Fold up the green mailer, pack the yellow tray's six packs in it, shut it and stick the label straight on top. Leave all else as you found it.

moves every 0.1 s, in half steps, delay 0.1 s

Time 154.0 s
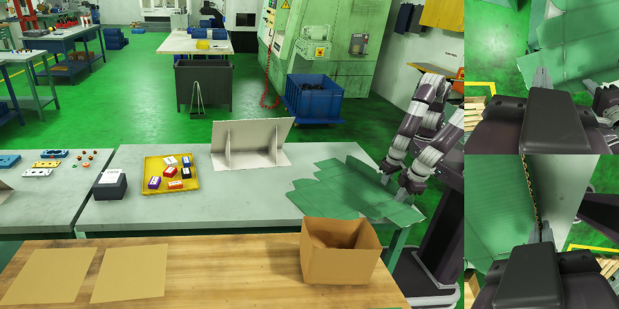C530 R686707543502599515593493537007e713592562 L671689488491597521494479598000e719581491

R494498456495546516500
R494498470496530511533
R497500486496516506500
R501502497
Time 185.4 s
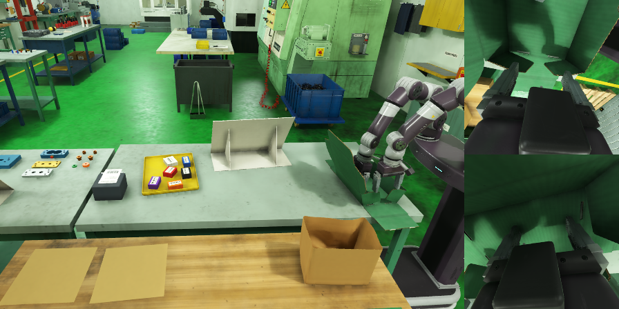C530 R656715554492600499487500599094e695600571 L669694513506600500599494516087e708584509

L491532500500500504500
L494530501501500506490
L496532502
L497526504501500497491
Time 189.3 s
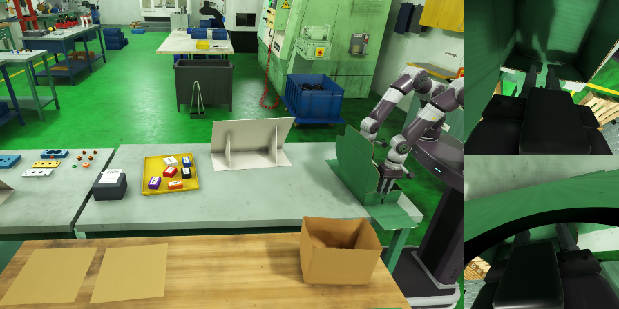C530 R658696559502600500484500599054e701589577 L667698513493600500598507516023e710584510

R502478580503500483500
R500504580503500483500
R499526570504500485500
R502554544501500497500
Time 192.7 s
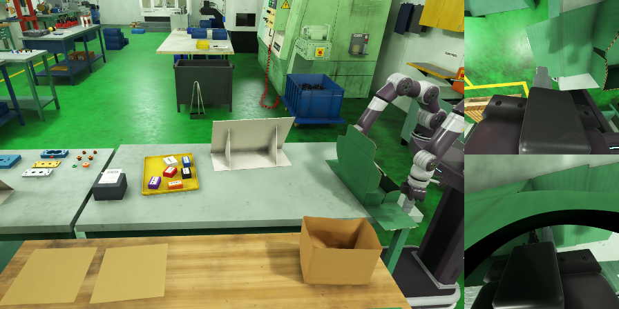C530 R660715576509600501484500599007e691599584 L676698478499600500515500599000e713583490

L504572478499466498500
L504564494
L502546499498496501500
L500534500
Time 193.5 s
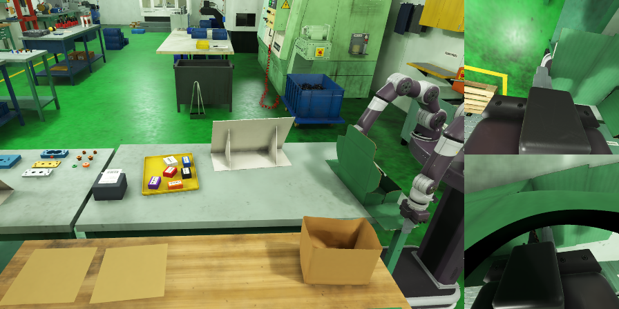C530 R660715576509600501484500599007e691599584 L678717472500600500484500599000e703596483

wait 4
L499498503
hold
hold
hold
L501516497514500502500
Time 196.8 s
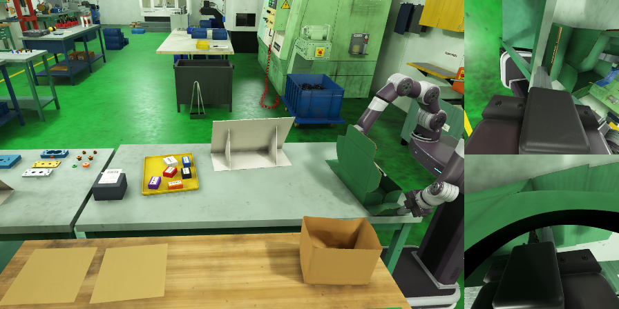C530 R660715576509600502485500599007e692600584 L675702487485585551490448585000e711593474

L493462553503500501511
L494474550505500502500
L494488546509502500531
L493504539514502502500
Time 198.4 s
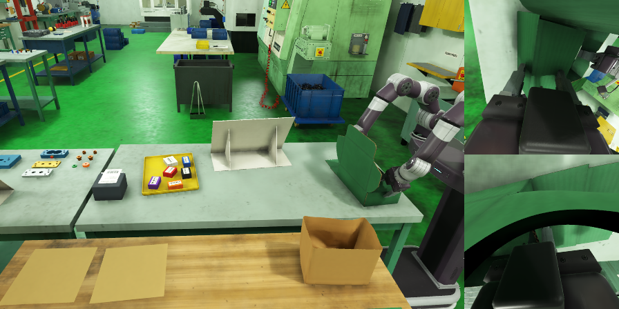C530 R659715576509600501484500599007e692600584 L670697518491584553486446583059e708589493

L500512504467500496497
L501512502469500496500
L501512502470500495496
L500514500470502495500
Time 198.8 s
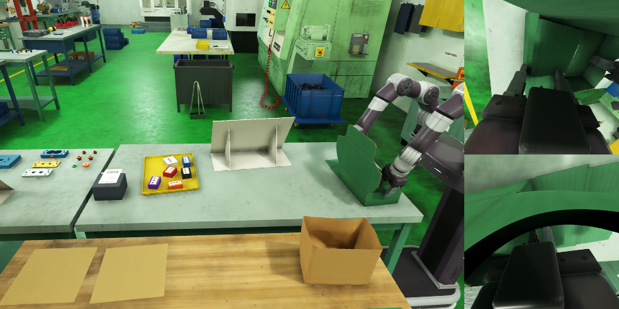C530 R659715576509600501484500599007e692600584 L670699518494595532484467593053e709585501

L500514500471502496492
L501518497471500496500
L501524497473500496491
L502528495475500495500
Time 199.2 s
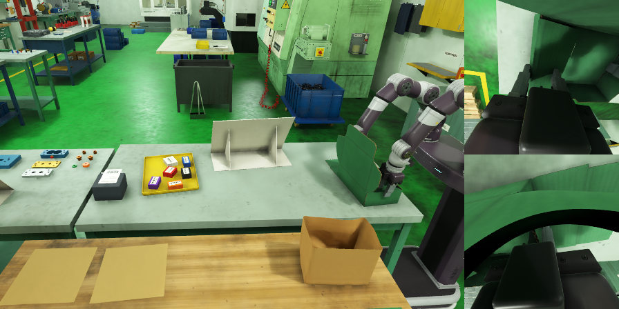C530 R659715576509600502485500599007e691600584 L670701518497599511484488598041e707585508

L501532497480500496500
L501536497
L501546502
L501540502502502499497
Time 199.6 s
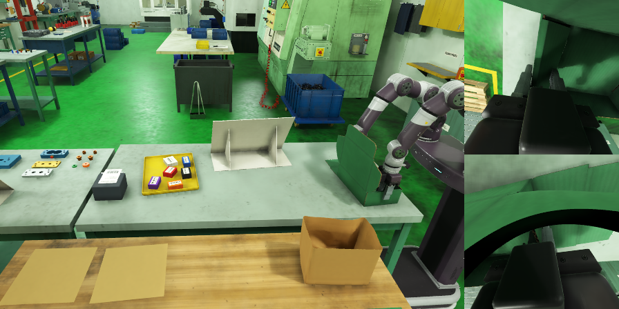C530 R659715576509600502484500599007e691600584 L670707517499600500484500599038e704588512

L502528499500502500488
L503514496499500498500
L501506497499500498490
L502504495501500497490
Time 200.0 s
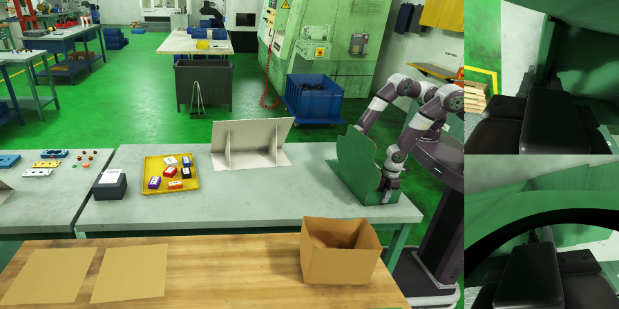C530 R659715576509600502485500599007e691600584 L671710516499600500484500599028e702591512

L503504492499500498490
L503506492497500499490
L501508493496500502490
L502510490494500514490
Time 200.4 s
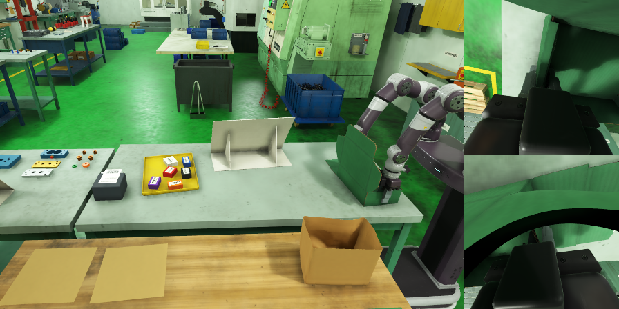C530 R659715576509600501485500599007e692600584 L671710515499600502484498599023e702591511

L500510491490500525490
L502512495494500505490
L503514496499500480490
L501516497498502487491
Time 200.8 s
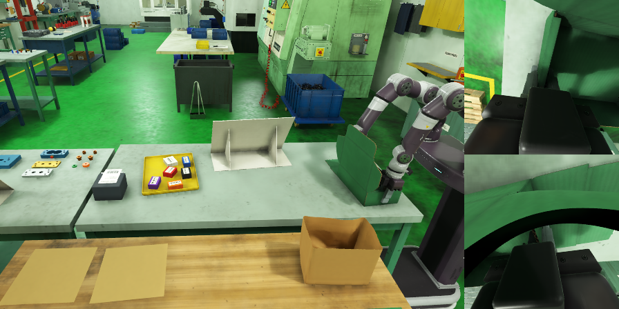C530 R659715576509600502484500599007e691600584 L671710515492600500483499599018e703589512

L499516498495502507491
L500516500494500510492
L502516499497500504492
hold
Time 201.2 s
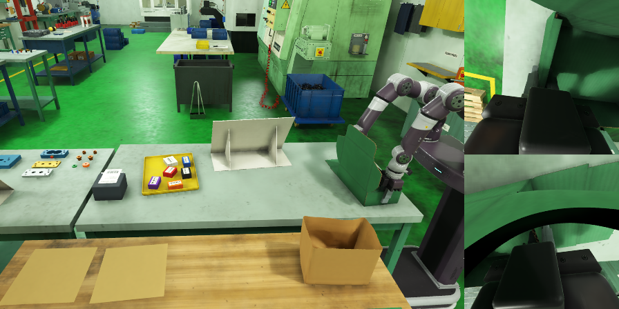C530 R659715576509600502485500599007e691600584 L671710514491600499484499599017e702590512

hold
hold
hold
L504506498495500507500
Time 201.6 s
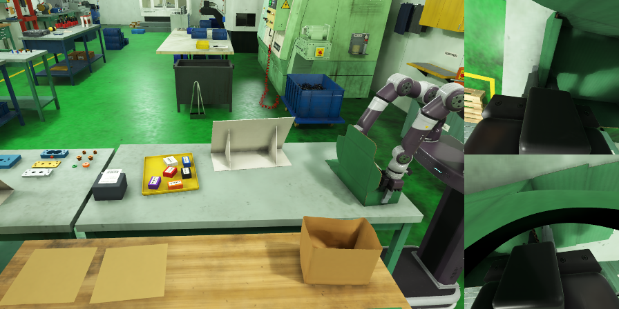C530 R659715576509600502485500599007e691600584 L671710514490600500484499599016e702589512

L502496499495500512500
L502494499497502499500
L499494498498502483500
L498498501502502481493
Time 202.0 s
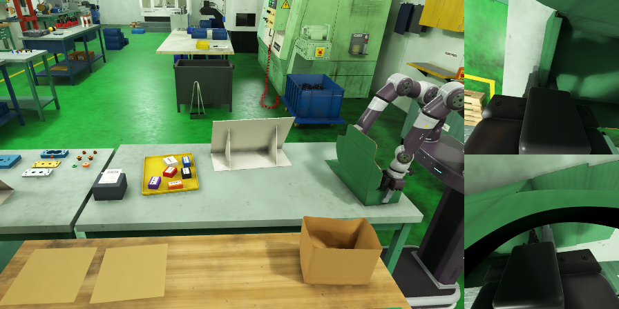C530 R659715576509600501485500599007e692600584 L671710514489599498484500599014e704589512

L498500501501502497493
L497500499497500517493
L498498501
L499496503501500502500
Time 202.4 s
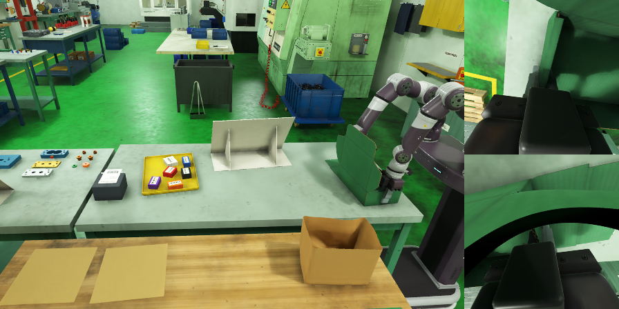C530 R659715576509600501484500599007e692599584 L671710514488599497483501599014e703589512

L498498501503502487500
L500502504504502482500
L502504504504500489500
L500504504502500504500
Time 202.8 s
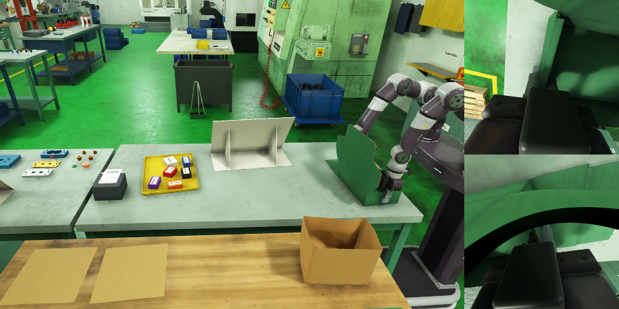C530 R659715576509600501485500599007e692600584 L671710514494600499484500599013e701589512

L500502504499500507500
hold
hold
hold
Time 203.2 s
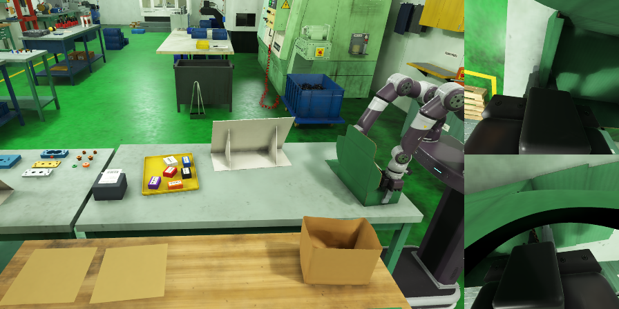C530 R659715576509600502484500599007e692599584 L671710514493600499484500599013e701589512

R507500505501500497523
R508486512501500497537
R504484513
R503480510
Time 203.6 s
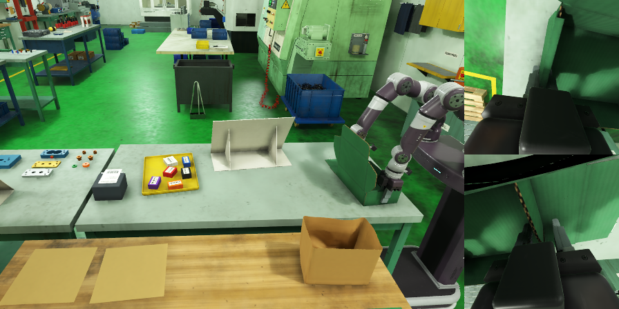C530 R660714577510600502485500599044e692599585 L670710515492600498484500599013e702589512

R500460504
R496434500
R494418501
R494418510500500500487
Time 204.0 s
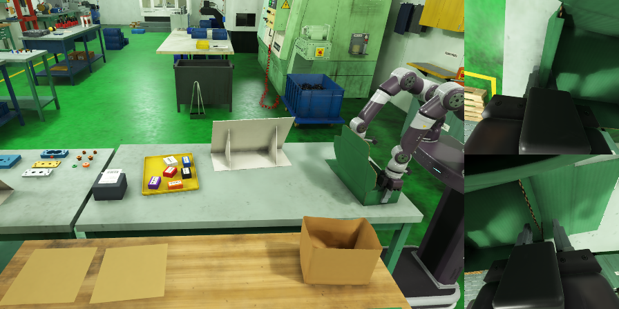C530 R659704578510600502484500599044e696593586 L671710515492600498484500599013e702589512

R492440547
R489468586499500503464
R490496610498500505500
R491514616499500507467
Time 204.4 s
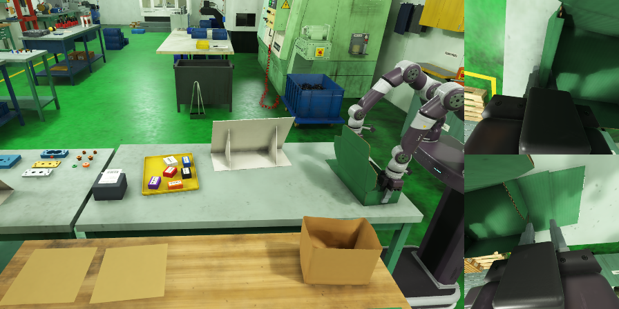C530 R657693590508600501484500599018e701586592 L671710514492600499484500599013e702589512

R494524617500500509500
R494532613501500511500
R495558589502500508500
R496580560503500505500
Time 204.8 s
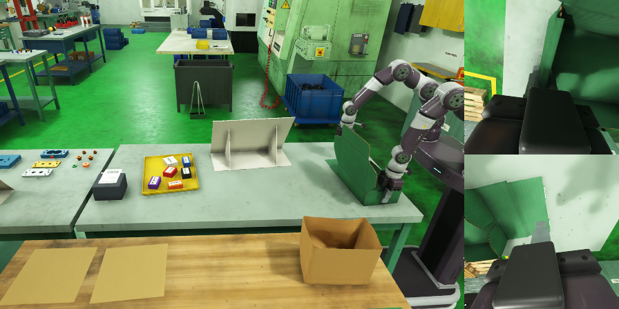C530 R654699613502600499484501599000e700588605 L671710514491600499484500599013e702589512

R498580532502500504500
R501562511
R503542501
R502528499
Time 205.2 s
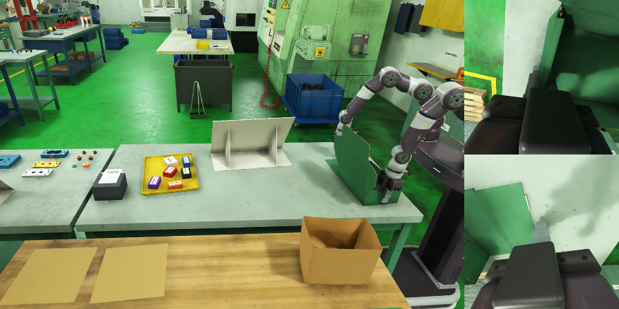C530 R654714619501600499484501599000e693598611 L671710515491600498484500599013e702589512

R502516499
hold
hold
hold
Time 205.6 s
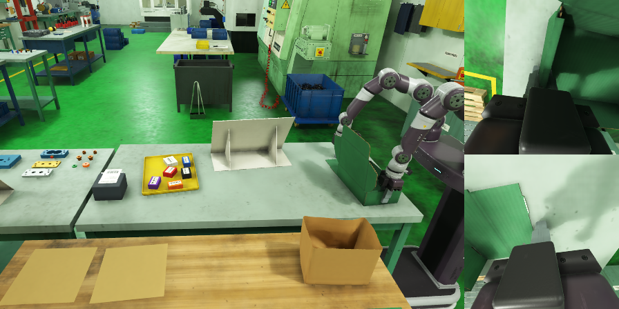C530 R654716619500600500484500599000e691600611 L671710514491600498484500599013e701589512

R500506496500498500500
R498504492
R500504487
R502502481
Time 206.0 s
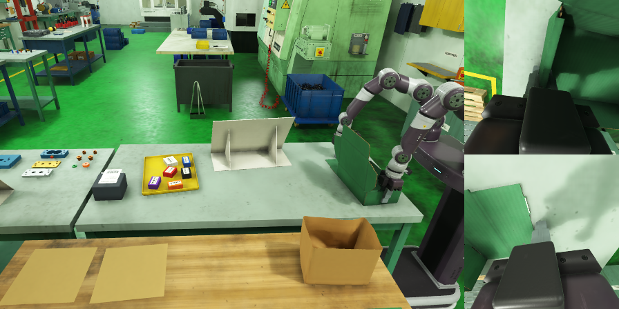C530 R654716619500600500484500599000e691600611 L671710515491600498484500599013e702589512

R503502483
R504500489498498501500
R504494494496498500500
R504488496490500498500
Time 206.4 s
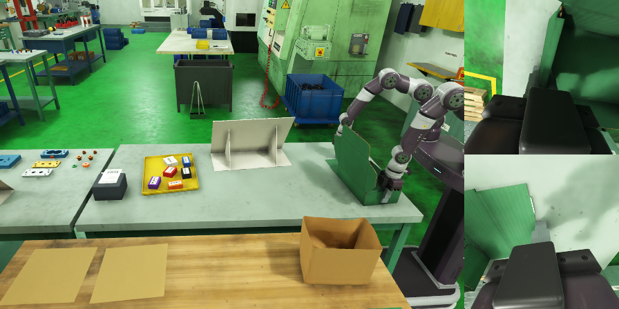C530 R654716617500600500483500599000e691600609 L671710515491600498484500599013e702589512

R504484494483500497500
R504482494473500496500
R504482489468500494500
R504482487464500496500
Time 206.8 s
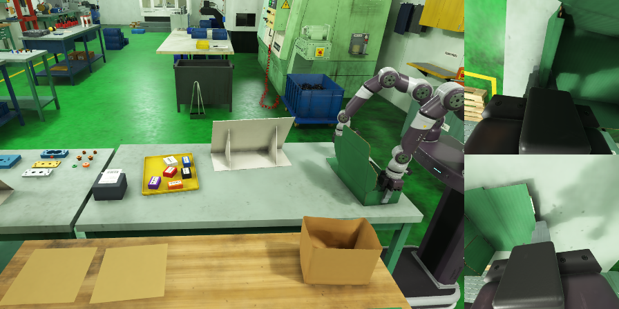C530 R654713616503599486483514598000e692599613 L671710514491600498484500599013e702589512

R504486482464500496500
R507488479464500496500
R508490471465500497500
R509490464468500503500
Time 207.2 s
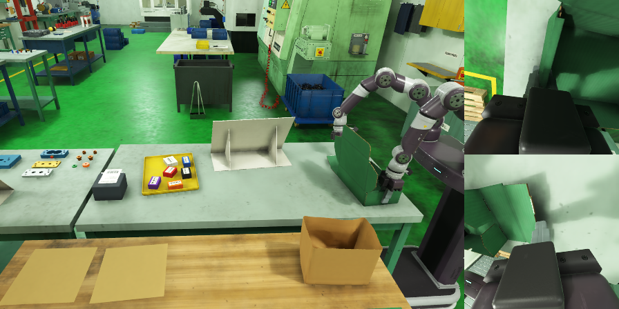C530 R654709614505592462484538591000e692601620 L671710514491600498484500599013e702589512

R512484456473498504500
R509478460480498505500
R507482474
R504492489496500500500
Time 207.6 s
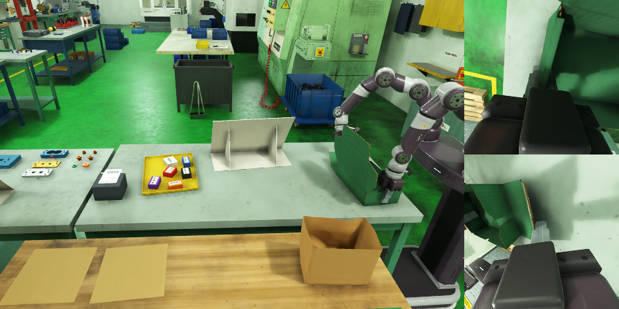C530 R655706607503585447482552583000e693602622 L671710514491600498484500599013e702589512

hold
R502500499
hold
hold
R505480484
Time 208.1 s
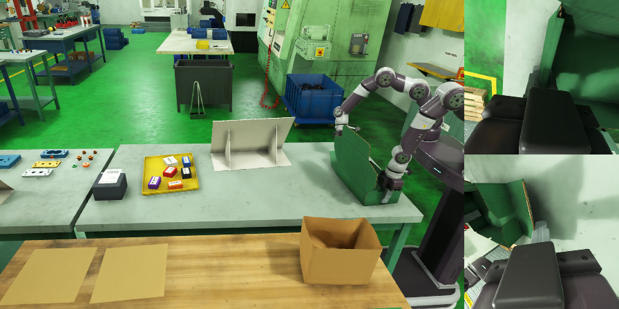C530 R655705606503584446482553583000e693601622 L671710514491600498484500599013e702589512

R508462467500500500514
R509456455500500500506
R511462450500498500506
R510472453497498499500
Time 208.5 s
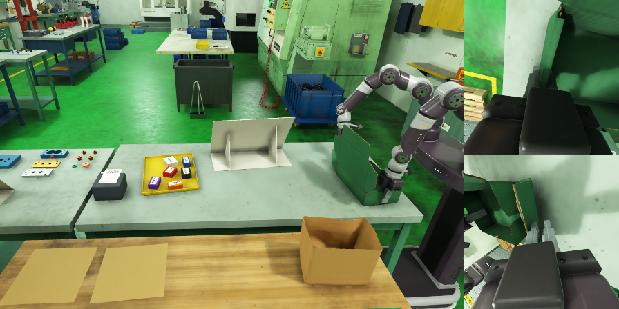C530 R656699601503584447482553583009e696596618 L671710514491600498484500599013e702589512

R509486455492498497540
R505504462485500496530
R504518469483500497517
R505524470483498497500e472526507 Le500502500
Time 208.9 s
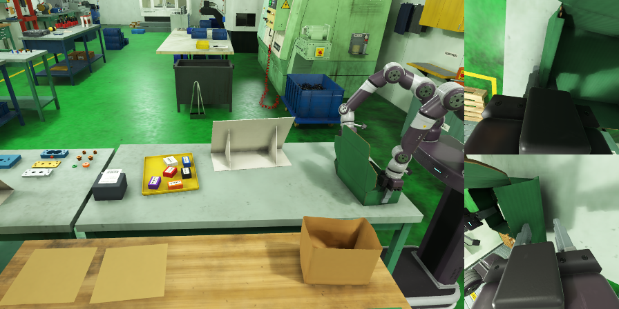C530 R658696592504582442483557580048e697594614 L671710514491600498484500599013e702589512

R507520465486498498500e470520502 Le502502499
R511508454492500493500e479508484
R513494446500500487500e486494471 Le500502500
R513484449504500489500
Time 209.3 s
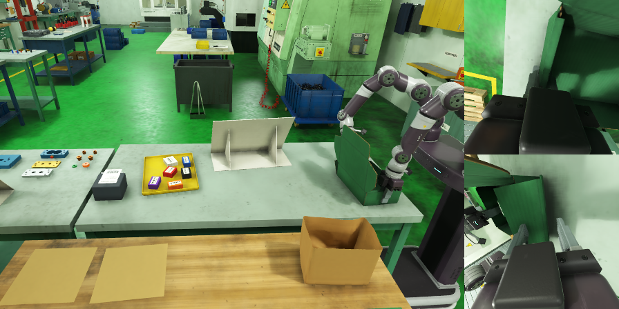C530 R659700585507575435484566574060e692598614 L671710514491600498484500599013e702589512

R510484457504500496500
R507488465510500502500
R507492470517500503503
R505500479524500504503
